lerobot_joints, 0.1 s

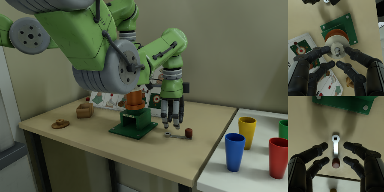R joints 4 -35 58 76 138 122 129, 391 -222 856, 0 0 -100, 100 8 0, 31, tips 18 -24 146, 18 24 147, -18 24 147, -18 -23 146. L joints -35 -11 71 49 54 -139 57, 435 -50 969, 0 0 -100, -85 52 0, 28, tips 18 25 146, 18 -19 147, -18 -9 146, -18 8 146. Torso joints 789. Base. Camera -251 -428 1160, 86 41 -30, 42 -91 -6
{"right_j1.pos": 4.5, "right_j2.pos": -35.1, "right_j3.pos": 57.8, "right_j4.pos": 76.2, "right_j5.pos": 137.8, "right_j6.pos": 122.2, "right_j7.pos": 128.6, "right_grip.pos": 25, "right_thumb_x.pos": 18.4, "right_thumb_y.pos": -23.5, "right_thumb_z.pos": 146.5, "right_index_x.pos": 18.4, "right_index_y.pos": 23.8, "right_index_z.pos": 146.7, "right_middle_x.pos": -18.4, "right_middle_y.pos": 23.8, "right_middle_z.pos": 146.6, "right_ring_x.pos": -18.4, "right_ring_y.pos": -23.4, "right_ring_z.pos": 146.3, "left_j1.pos": -34.9, "left_j2.pos": -11.3, "left_j3.pos": 71.3, "left_j4.pos": 48.8, "left_j5.pos": 53.6, "left_j6.pos": -139.4, "left_j7.pos": 56.9, "left_grip.pos": 22, "left_thumb_x.pos": 18.4, "left_thumb_y.pos": 24.7, "left_thumb_z.pos": 146.3, "left_index_x.pos": 18.4, "left_index_y.pos": -19.4, "left_index_z.pos": 146.7, "left_middle_x.pos": -18.4, "left_middle_y.pos": -8.6, "left_middle_z.pos": 146.3, "left_ring_x.pos": -18.4, "left_ring_y.pos": 8.2, "left_ring_z.pos": 146.2, "t1.pos": 788.7, "forward.pos": 0.0, "left.pos": 0.0, "turn_left.pos": 0.0}

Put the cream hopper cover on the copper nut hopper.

{"right_j1.pos": 4.5, "right_j2.pos": -35.1, "right_j3.pos": 57.8, "right_j4.pos": 76.3, "right_j5.pos": 137.9, "right_j6.pos": 122.2, "right_j7.pos": 128.6, "right_grip.pos": 25, "right_thumb_x.pos": 18.4, "right_thumb_y.pos": -24.1, "right_thumb_z.pos": 146.6, "right_index_x.pos": 18.4, "right_index_y.pos": 24.2, "right_index_z.pos": 146.8, "right_middle_x.pos": -18.4, "right_middle_y.pos": 23.7, "right_middle_z.pos": 146.7, "right_ring_x.pos": -18.4, "right_ring_y.pos": -23.7, "right_ring_z.pos": 146.4, "left_j1.pos": -34.8, "left_j2.pos": -11.7, "left_j3.pos": 76.6, "left_j4.pos": 46.0, "left_j5.pos": 56.7, "left_j6.pos": -143.6, "left_j7.pos": 60.0, "left_grip.pos": 33, "left_thumb_x.pos": 18.4, "left_thumb_y.pos": 31.6, "left_thumb_z.pos": 146.2, "left_index_x.pos": 18.4, "left_index_y.pos": -26.4, "left_index_z.pos": 146.7, "left_middle_x.pos": -18.4, "left_middle_y.pos": -25.6, "left_middle_z.pos": 146.3, "left_ring_x.pos": -18.4, "left_ring_y.pos": 26.2, "left_ring_z.pos": 146.2, "t1.pos": 788.8, "forward.pos": 0.1, "left.pos": 0.1, "turn_left.pos": 0.0}
